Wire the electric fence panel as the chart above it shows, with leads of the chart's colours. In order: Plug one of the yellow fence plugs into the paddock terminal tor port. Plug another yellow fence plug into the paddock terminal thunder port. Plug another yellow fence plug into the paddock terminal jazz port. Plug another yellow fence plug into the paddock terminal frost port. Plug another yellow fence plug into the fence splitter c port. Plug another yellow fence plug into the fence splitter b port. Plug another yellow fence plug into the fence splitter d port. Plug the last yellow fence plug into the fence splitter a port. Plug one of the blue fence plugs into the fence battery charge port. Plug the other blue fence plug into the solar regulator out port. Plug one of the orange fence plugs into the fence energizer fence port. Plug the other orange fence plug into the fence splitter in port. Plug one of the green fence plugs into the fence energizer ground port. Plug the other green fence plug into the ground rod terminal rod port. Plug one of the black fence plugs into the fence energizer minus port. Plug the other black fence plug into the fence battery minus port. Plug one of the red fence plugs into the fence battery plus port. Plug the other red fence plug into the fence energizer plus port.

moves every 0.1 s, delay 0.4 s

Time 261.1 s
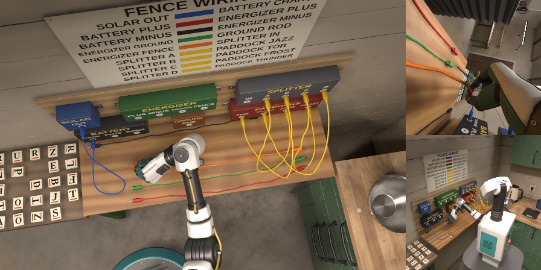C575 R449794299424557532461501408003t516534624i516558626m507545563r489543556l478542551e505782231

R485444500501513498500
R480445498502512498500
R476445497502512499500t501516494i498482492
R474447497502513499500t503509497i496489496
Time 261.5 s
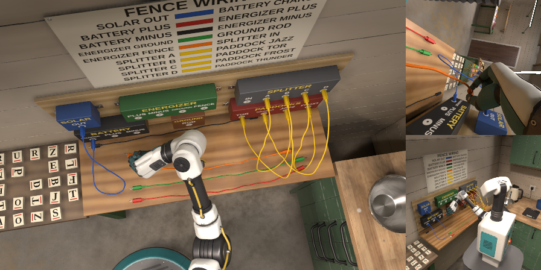C575 R448768301434558548443504418001t515535624i519558626m507545562r489543556l478542551e510777234

R473448497502513499500t505507498i497491497
R474450497502513499500
R480456497502513498500
R489465499503513498500
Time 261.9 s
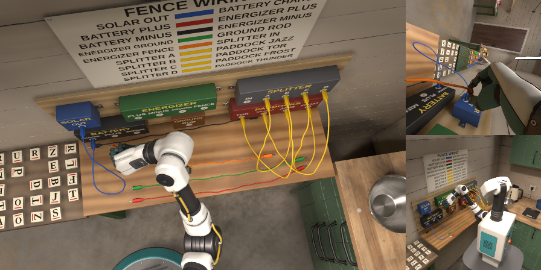C575 R440749301444559559431507428001t513535624i516558626m507545562r489543556l478542551e499773241

R502480502503512499500
R514493504503512500500
R527508507504512500500
R535518509504512500500t499509497
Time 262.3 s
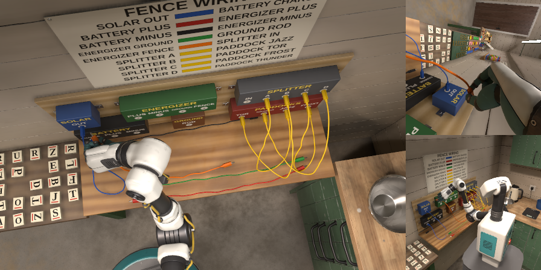C575 R432731301458558570419511442002t516534624i516558626m507545562r489543556l478542551e480766246

R541525510504512499500
R543528510505511499500
R544529510505511499500
R544529510504511499500
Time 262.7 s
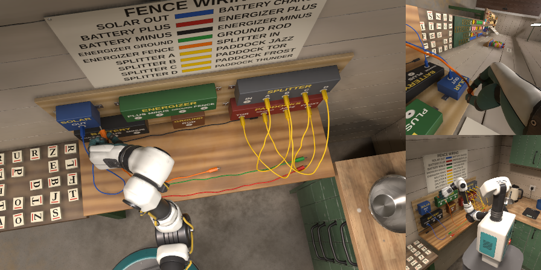C575 R443733305470554579410513458002t516534624i516558626m507545562r489543556l478542551e487770244

R543527510504510498500
R543524509504510496500
R543520509503509493500
R543517508502507490500
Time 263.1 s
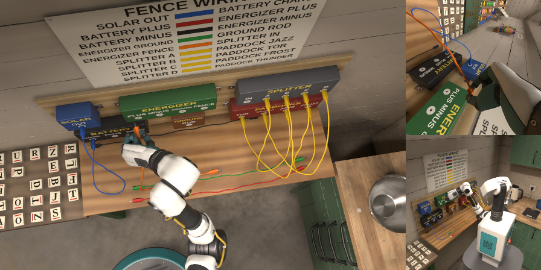C575 R462745310485549586405516474002t516535624i516558626m507545562r489543556l478542551e513776233

R542514508501506488500
R541512508501506486500
R541511509501506486500
R538510510500505486500
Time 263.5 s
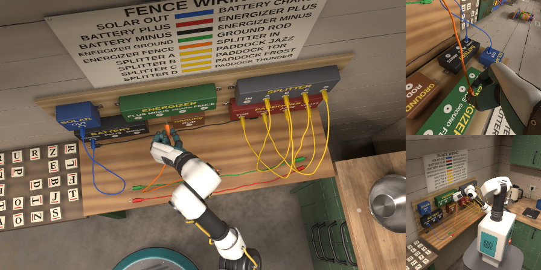C575 R482755315500546589404526487002t516535624i516558626m507545562r489543556l478542551e533772223

R528508515500504489500
R515507520500503493500t500510497
R503505515t500512496i502488495
Rt500514496i502486495
